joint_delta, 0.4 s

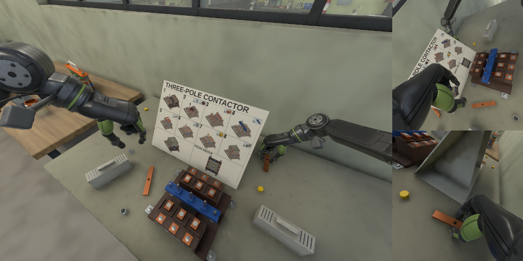R joints 87 51 -110 71 140 -60 -67, 496 -259 15, -22 10 -97, 33 95 2, 12, tips 16 28 124, 15 68 125, 6 44 75, -10 40 66, -21 39 59. L joints 99 74 -72 127 115 -73 -10, 337 199 252, 1 0 -100, -39 92 0, 18, tips 15 -24 125, 15 -70 126, 7 -43 74, -10 -40 66, -21 -39 59. Torso joints 413. Base. Camera 103 9 536, 72 7 -70, 9 -100 0

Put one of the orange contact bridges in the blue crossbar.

R497500499498500500498498t499498500i500493500m500500500r500500500l500500500 L500499500500500500500501t500500500i500500500m500500500r500500500l500500500 B500500500
